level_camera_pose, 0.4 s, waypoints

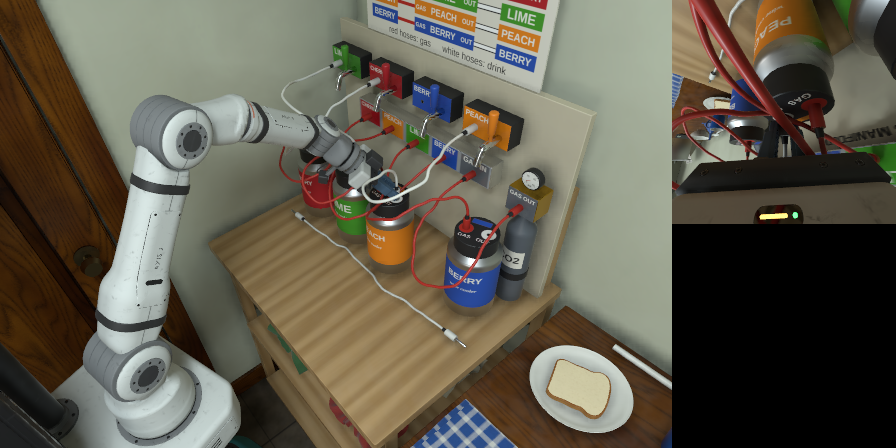R 70 719 886, 70 72 -5, 7 0 100, 14. Base. Camera 966, -6 67 74, 100 9 0
R517680471570572495507500600014 B500500500

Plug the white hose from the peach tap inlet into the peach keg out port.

R517680471570571495507501600000
